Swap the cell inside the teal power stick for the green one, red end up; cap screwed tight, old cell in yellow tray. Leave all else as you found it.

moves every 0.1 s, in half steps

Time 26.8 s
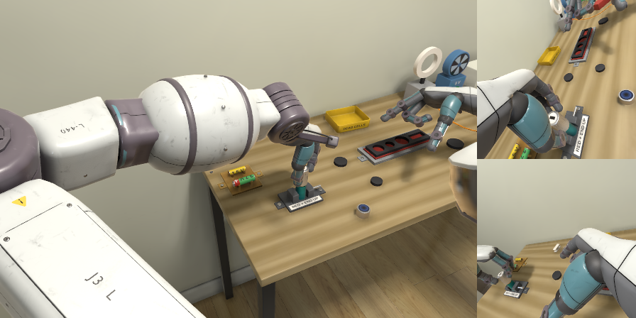C538 R599624428427557463455500589085t521486652i521629653m508554593e720636344 L531636409499600500453500412037t521471653i534413655m509413654e433553315

L499500504499562496500
L499502504498564498500e474586505
L500500502498566498500e479610514
L500502500498566498500
L500502502498570498500
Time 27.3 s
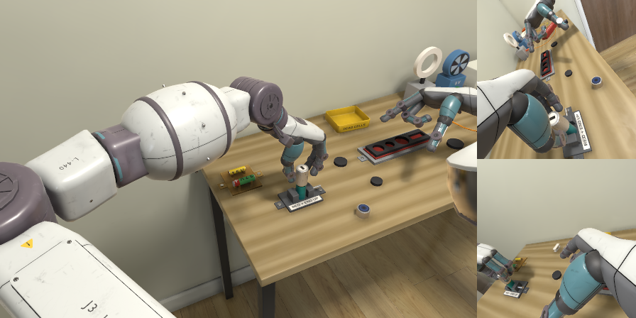C538 R598624428427557463455500589085t521486652i521629653m508554593e720636344 L530636409500600501413500450037t521471653i534413655m509413654e429572317

L500500502498578500500
L502502500498586500500e535560555
L502502502498596500500
L502500502498608500500e569536580
L502504502498616502500
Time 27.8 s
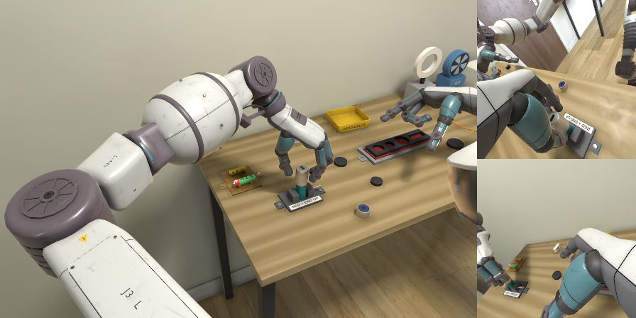C538 R598624428427557463455500589085t521486652i521629653m508554593e720636344 L530636409501600502405500530037t521471653i534413655m509413654e438587330

L503502503498618502500e595496590
L503502503497616503500e601480585
L503498503499616504500e595468571
L504500501499616504500e593438561
L502502498499612506500e588406547
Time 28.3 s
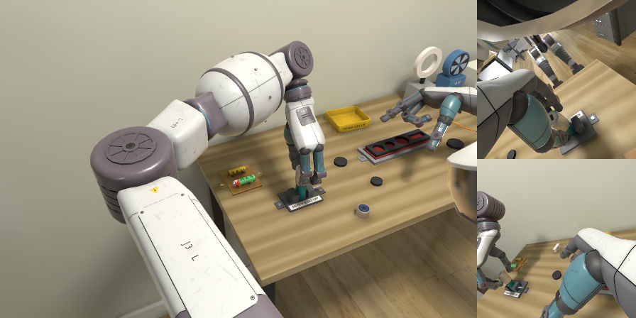C538 R598624428427557463455500589085t521486652i521629653m508554593e720636344 L531637410502600501475500597037t521471653i534413655m509413654e460583349

L502498500499576506500e562422527
L500498498
L496500499499506504500
hold
hold
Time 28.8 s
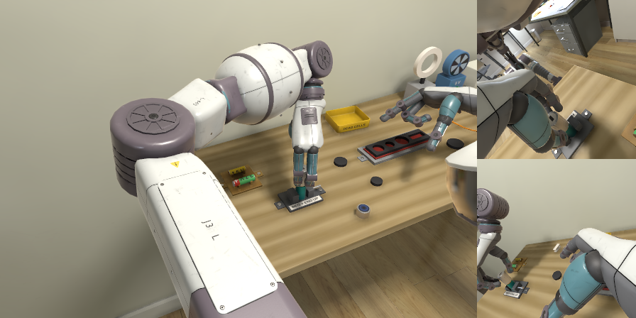C538 R598624428427557463455500589085t521486652i521629653m508554593e720636344 L530637410500600500498500600037t521471653i534413655m509413654e467573352

hold
Lt500499500i500502500
Lt500495500i500506500m500504500e504490501
Lt500494500i500507500m500505500e506484501
Lt500495500i500507499m500505500
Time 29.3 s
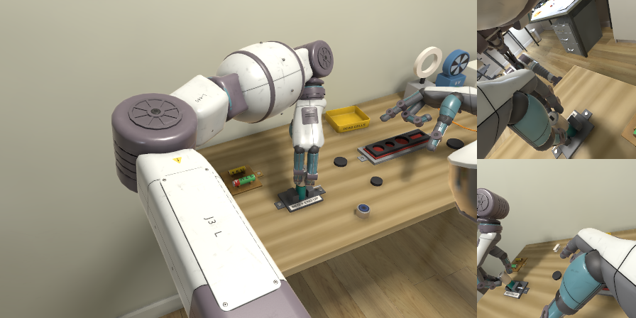C538 R598624428427557463455500589085t521486652i521629653m508554593e720636344 L531637410500600500498500600027t521466653i534420655m509417654e468571352

Lt500496500i500507499m500505500
L502500500t500496500i500503500m500505500
Lt500501500i500501500m500505500
L502496500t500496499i499503499m500502499e502488498
L500494500t501487496i499507497m500505497e506476499
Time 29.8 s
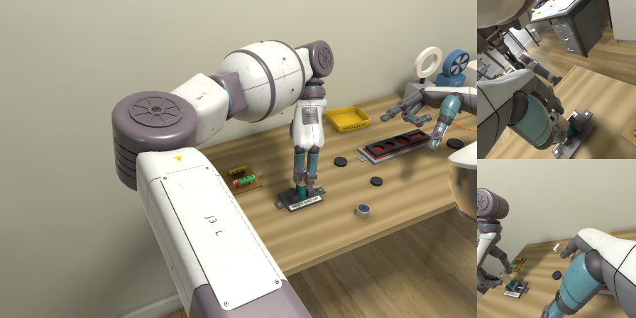C538 R598624428427557463455500589085t521486652i521629653m508554593e720636344 L531636409500600500498500600023t521465653i534422655m509421655e468570352

Lt502479494i498511497m500508496e504482499
Lt502479494i498511497m499509496
L500494500i498511497m499510496
Li498512496
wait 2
L502494500500496500500
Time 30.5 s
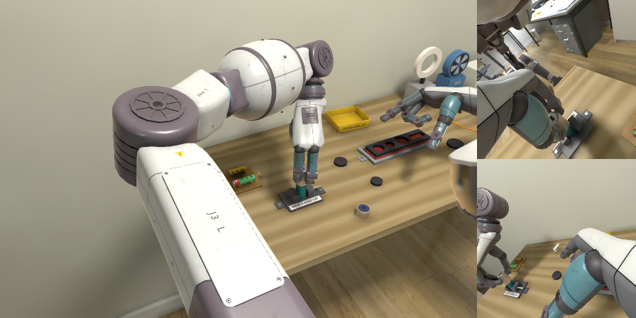C538 R598624428427557463455500589085t521486652i521629653m508554593e720635344 L531636410500600500498500600020t522462653i534423655m508421654e469568352

L502494500500480500500
L500494500500460500500e478500487
L500494498500428498500e456496474
L500494498500404498500
L500494498500390498500e418492442
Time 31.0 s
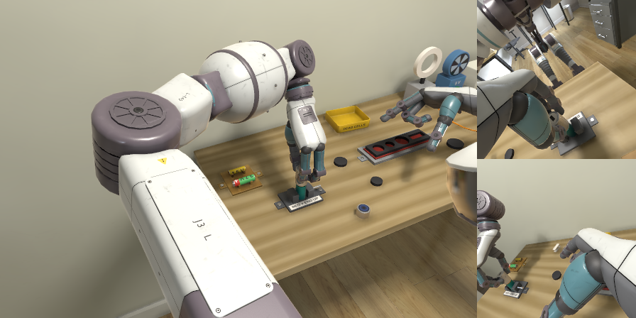C538 R599625428427557463455500589085t521486652i521629653m508554593e720636344 L531636410499600500455499589019t522462653i534423655m508422654e461568347

L500494498500386498500
Re500498498 L500494498500386498500e414474422
L498504498500386498500e416470415
L498502500502388498500e429446411
L498502498503390497500e446430415
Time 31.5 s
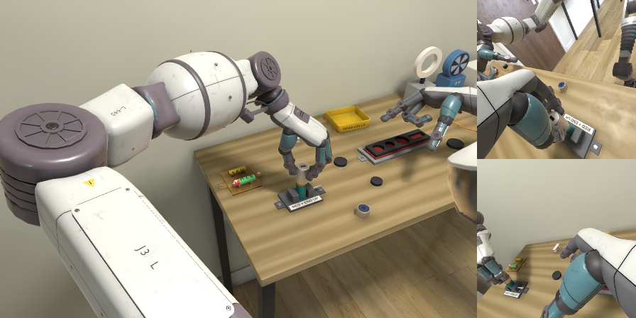C538 R599624428427557463455500589085t521486652i521629653m508554593e720636344 L531636410498600499401498512019t521462653i534423654m508422654e442560329

L499500496503400497500
L499500496502410498500e500398443
L500502498502424498500e531382460
L500502498502444500500
L498504498502460500500
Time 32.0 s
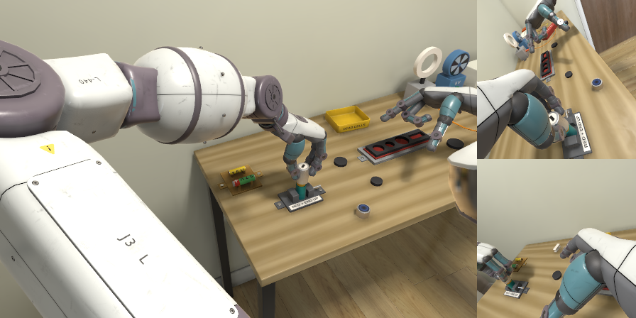C538 R599624428427557463455500589085t521486652i521629653m508554593e720636344 L531635409500600499418500443019t521462653i534423654m508422654e444535317

L496504499502470500500t501480494
L496502499502472500500e544438493
L498502500500472502500e550438494
L500502500500470502500t502481494i498510497m500509497e560436496
L500502500500470502500t501483495m500508497e546452497
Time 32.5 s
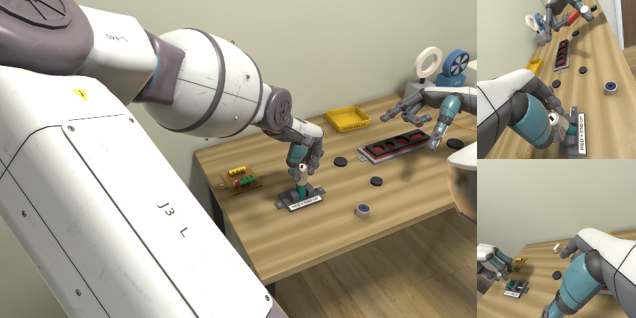C538 R598624428427557463455500589085t521486652i521629653m508554593e720636344 L531636409500600500436500423019t521462653i534423654m508422654e456519315

L500500498500470500500t501487497i499508498m500506498e519476496
L498500500502468500500t501487496e503492497
L498500500502468500500t502484495i498509497m500507497e503496497
L500500500500468502500t502482495i498510497m500509497e504496499
L500500500500468502500t502481494i498511496m500510496e498504502
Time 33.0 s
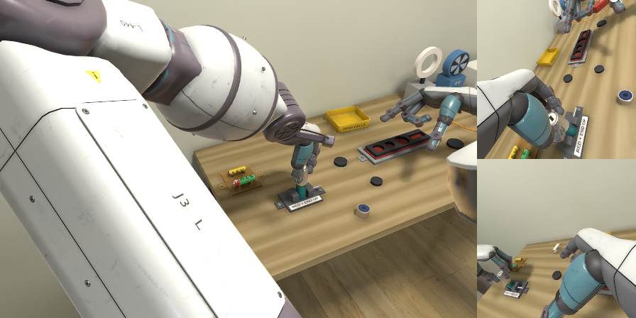C538 R598624428427557463455500589085t521486652i521629653m508554593e720636344 L531636409500600500459500409019t521462653i534423655m508421655e458516314

L500498500500466500500e487516505
L498498500500466500500e478526506
L500500500500450500500e468548516
L502502500502428502500e485546532
L502500502502410502500
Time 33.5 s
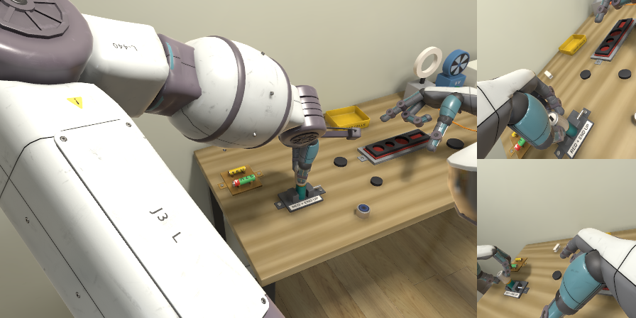C538 R598624428427557463455500589085t521486652i521629653m508554593e720636344 L531635409501600500498500400019t520462653i534424654m509421654e453524317

L504500501502402502500
L504500501500398502500e561516568
L504500501500394502500e532570582
L500502500498392502500e526598589
L500504500498390502500
